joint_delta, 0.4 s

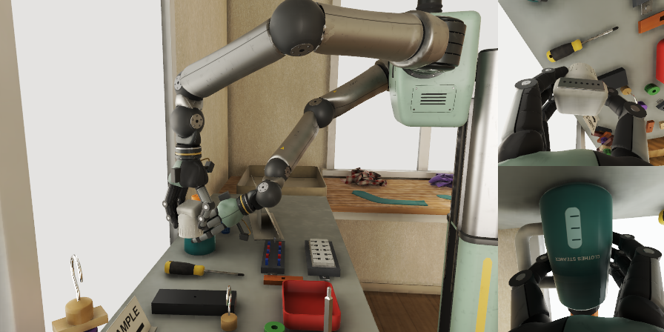R joints 63 -19 -124 46 -11 -55 39, 664 201 71, 88 14 -45, -15 99 0, 72, tips 0 -47 145, 23 47 146, 0 43 147, -23 36 146. L joints 96 46 -118 74 -69 10 104, 593 395 159, -1 1 -100, -96 27 1, 51, tips 0 33 145, 23 -28 147, 0 -35 146, -23 -25 146. Torso joints 891. Base. Camera 224 1163 436, 28 -95 -17, -96 -28 0

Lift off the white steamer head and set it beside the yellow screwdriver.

R499498499496499500499485t500542489i500470496m500472495r500481496 L377490526413576473596485t500462483i500526492m500523495r500521493 B500500500
